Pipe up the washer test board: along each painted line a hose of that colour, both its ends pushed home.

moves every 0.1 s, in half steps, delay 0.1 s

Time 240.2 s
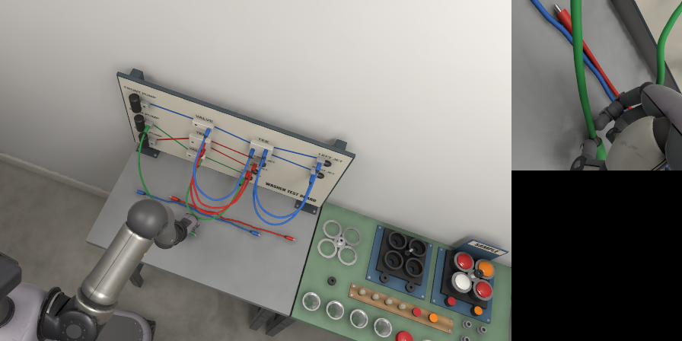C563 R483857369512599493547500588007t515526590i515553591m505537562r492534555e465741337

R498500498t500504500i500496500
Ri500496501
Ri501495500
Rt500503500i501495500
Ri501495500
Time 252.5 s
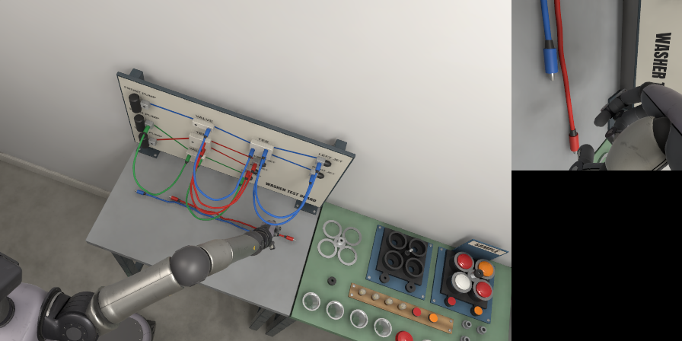C563 R558845362553583484515509598013t514521590i515558592m505536562r492534556e490752314

R548518533520526499500
hold
R506506511506508499500
hold
hold
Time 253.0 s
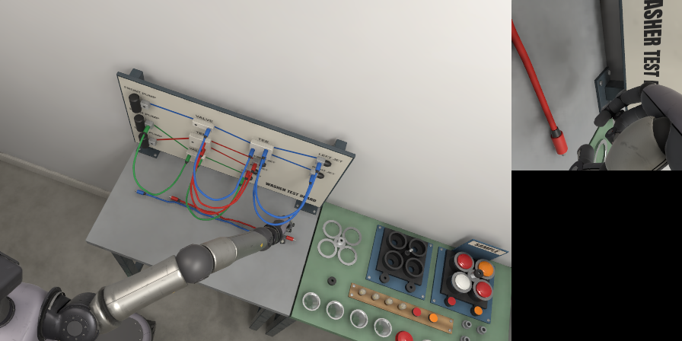C563 R564847366551585485527500596013t514521590i515558592m505536562r492534556e491760317

hold
hold
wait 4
R500516500t500501500i500499499
R502534500500504498500t500504499i500495498m500500499r500500499
R504552499t500501500i500499500m499500500r500500499
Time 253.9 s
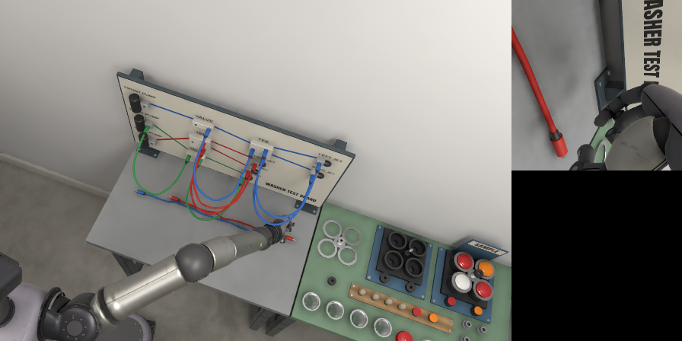C563 R564849366551585485527500596012t514522590i515557591m505536562r492534556e491762318

R506558499500504498500t500504499i500496499m500500499
R505550497t500501501i500499501m500500501r500500501
R505536497t500501500i500498500m501500500r500500501
R501520496t501505498i501494498m500500498r500500498
Rt500501500i500499500m500501500r500500499
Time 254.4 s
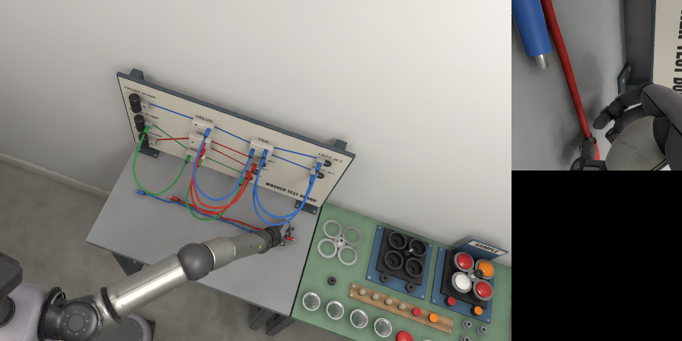C563 R566858366552584484529500596007t514525590i515553591m506536562r492534555e491771320

Rt501504499i501495499m500500499r500500498
Rt500501502i500498502m500500502r500500501
Rt500502501i500497501
Rt500502501i500497501
Rt500503500i501496500
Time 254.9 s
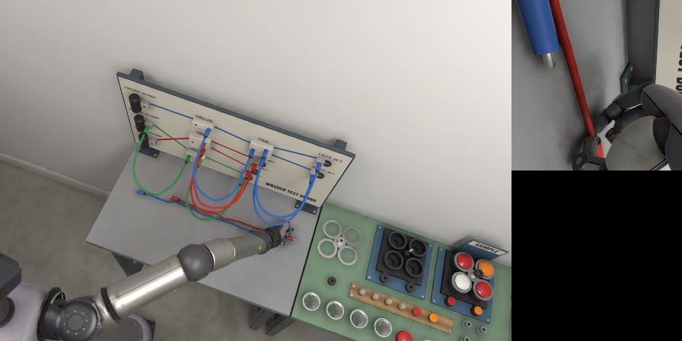C563 R566859366552584485529500596001t515529590i515548591m505536562r492534555e491771320

Rt500504500i501496500
Rt500499500i500499500
Rt500504498i500496498m500500499r500500499
Rt501508495i501492495m500500497r500500498
Rt501511494i502490494
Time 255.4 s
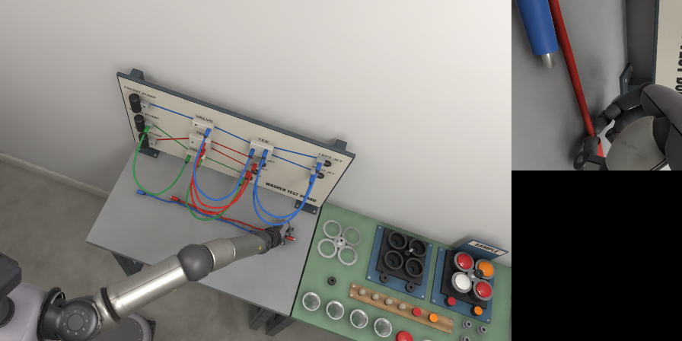C563 R566859366552584485529500596000t515530590i515547591m505536561r492534554e491771320

Rm500500497r500500498
Rm500500497r500500498
Rr500500498
Rm500500497r500500498
Rr500500498
hold
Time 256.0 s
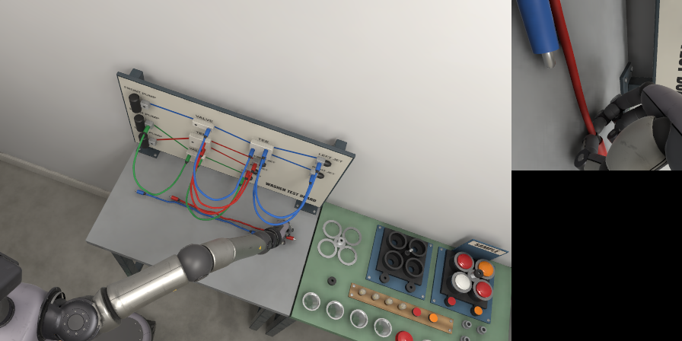C563 R566859366552584485529500596000t515531590i516546591m506537556r492534551e491771320

Rt501511494i502489494m500500498r500500498
R496492497496496501500t501513493i502488493m500500498r500501498
R499480494492488503500m500500498
R505458479486474502500t501510495i502491495m500501498r500501498
R515432456482462499500t500506497i501494497
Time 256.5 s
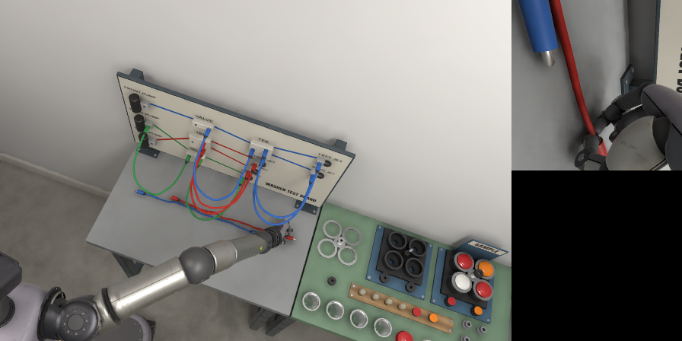C563 R566857365551584484524504597000t515531590i516546591m506537554r492535548e494770315

R526404423482450495500r500501499e548526297
R531384397485444494500t501507497e526566283
R527370389486446496500t501508496i502492496e504594307
R518362391484456500500t501510495i502490495
R510348406479468505500t501511494i502489493
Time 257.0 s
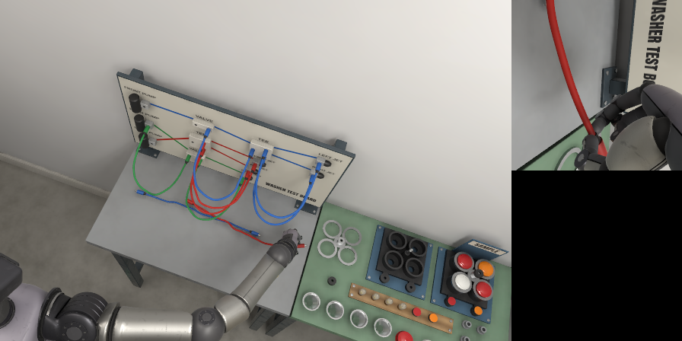C563 R571836349557582493492514599000t515531590i517546591m506538553r492536547e499780278

R501334423471480508500t501513493i501488492
R489326448464486511500t502514492i503487491
R478322469460490510500
R469318489456492510500
R461318506455494505500i503487492
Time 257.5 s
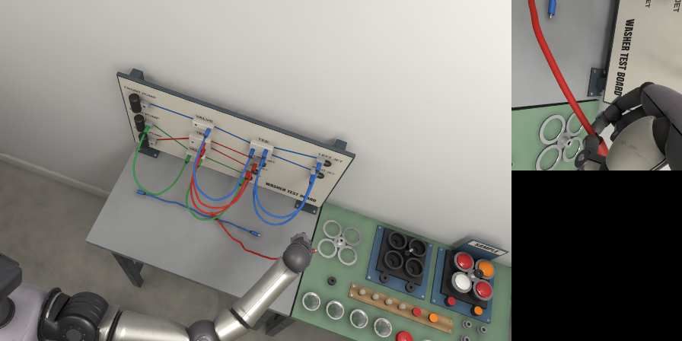C563 R570804338554582482479534592000t515531590i516546591m506538553r492536547e499776279

R450322525453492501500
R439328542452488495500
R426340562454482485500
R414358578455476473500
R399384596461468462500
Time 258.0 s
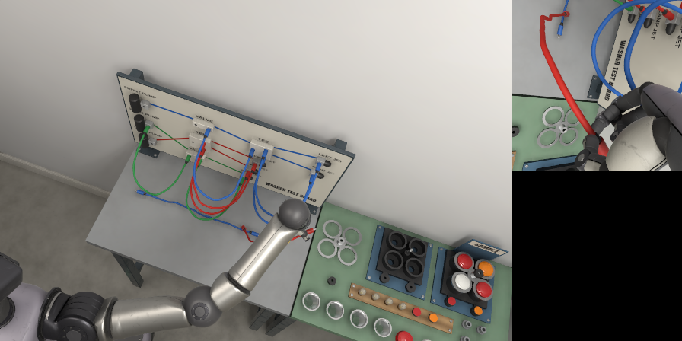C563 R560772345560571464474560576000t515531590i516546591m506538553r492536547e497756295

R385412608468464455500t501510495i502490494r500501500
R374442615477462452500t500506498i501494497
R363468617485462453500
R356488612490464456500t501507497i501493496e488484525
R349502607494466461500t501508496e487488534
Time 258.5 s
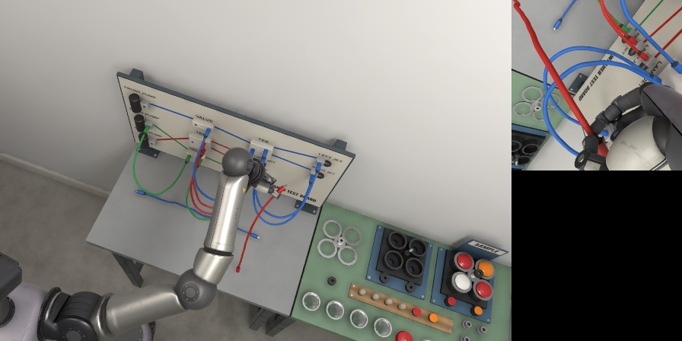C563 R537759367586543472480579559000t515531590i515546592m506538553r492537547e493749301

R344512600495470467500t501509496i502491495
R341518594496472473500t501508496i502492495
R338524587493474477500t501509496i502491495
R334526581493476481500t501510495i501490494e455470572
R333530574492478483500t500509495i499491494e446472581
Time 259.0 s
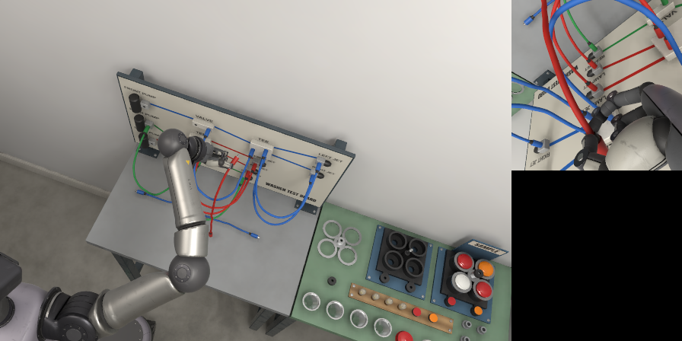C563 R508762386596524488486584552000t516531590i519546592m506538553r492537547e487744312

R332532570492480487500t500507496i498493495e437476588
R332536568490482488500t501507497i501493496e426478590
R333538566489482490500e415484595
R333544564487482492500t501507497e403484593
R333550562487482492500e396492592
